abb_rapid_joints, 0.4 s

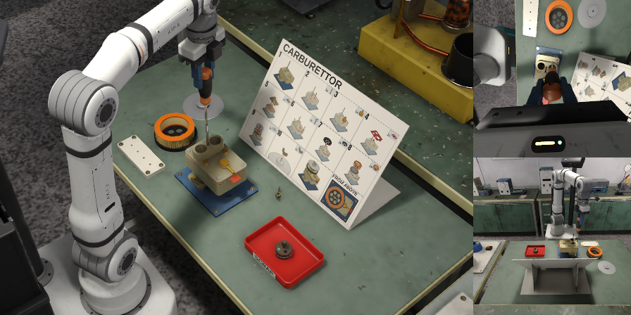R joints -24 0 95 0 86 -84, 432 162 308, -1 0 -100, 95 30 -1, 31. Torso joints 352. Base. Camera -184 -829 1292, 40 55 -73, 81 -58 0
MoveAbsJ [-23.5,-0.3,94.7,0.0,86.0,-84.0], vmax, fine, tool0;
g_MoveTo 31.0;
Set_torso [351.8];
Set_base [0.0,0.0,0.0];

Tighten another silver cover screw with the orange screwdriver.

MoveAbsJ [-22.9,1.9,92.9,-0.2,85.8,-141.5], vmax, fine, tool0;
g_MoveTo 0.0;
Set_base [0.1,0.0,0.0];
